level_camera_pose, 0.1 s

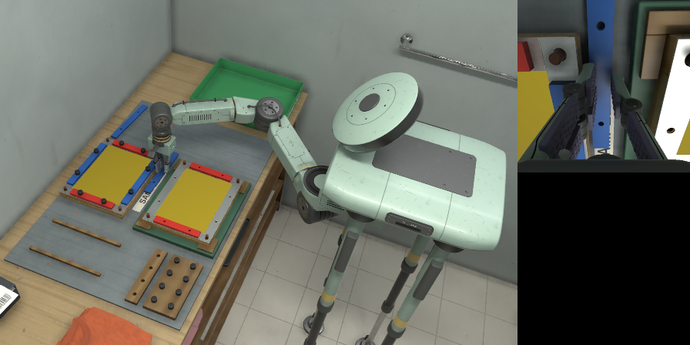R -212 1418 1349, 0 100 0, 93 0 -36, 15. Base. Camera 1457, 7 72 69, 100 -10 0
R447854587500600500593500464015 B500500500

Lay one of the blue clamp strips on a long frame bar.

R449852592500600500593500464032
